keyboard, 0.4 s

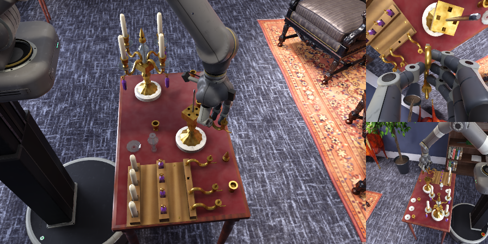R 105 673 562, 5 100 0, 55 -2 83, 6, tips 0 -15 176, 30 13 178, 0 15 178, -30 10 177. Base. Camera 917, 2 78 63, 100 -2 0

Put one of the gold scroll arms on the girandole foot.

> d21 r4 w58 q39 x6
